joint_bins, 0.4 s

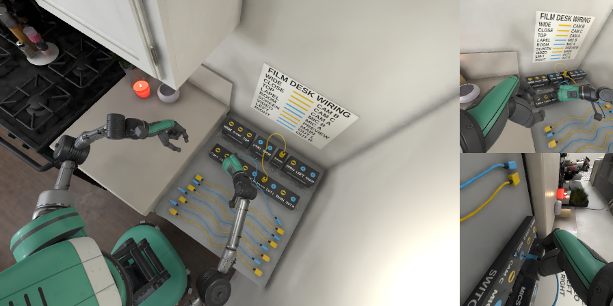R joints 88 8 -59 50 91 -53 -97, 731 71 68, 69 23 -69, -31 95 0, 1, tips 17 36 124, 16 58 125, 7 45 62, -10 43 56, -22 42 51. L joints 79 58 -28 112 74 -83 74, 558 199 262, 19 -63 -75, -95 -30 1, 15, tips 15 -26 124, 15 -68 125, 6 -43 74, -10 -40 66, -22 -39 60. Torso joints 169. Base. Camera 436 -116 1028, 29 23 -93, 77 -63 8

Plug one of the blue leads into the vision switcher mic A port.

126 128 128 128 128 129 127 0 128 128 128 128 128 128 128 128 128 128 128 128 128 128 128 128 128 128 128 128 128 128 42 128 128 128 128 128 128 128 128 128 128 128 128 128 128 128 128 128 128 128
